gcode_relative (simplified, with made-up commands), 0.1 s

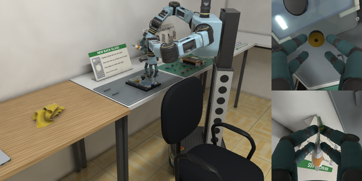R 466 -138 152, 44 16 -88, -40 92 -4, 0, tips 19 -4 129, 19 10 129, -19 13 129, -19 -11 130. L 385 130 52, 0 0 -100, 49 -87 0, 32, tips 19 24 131, 19 -24 131, -19 -24 131, -19 24 131. Base. Camera 301 1733 685, 11 -90 -43, -99 -12 0

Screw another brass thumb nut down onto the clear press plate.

T2 G91 G1 X4.3 Y-2.1 Z-0.2 A-0.1 B-0.1 C12.7 S32.2
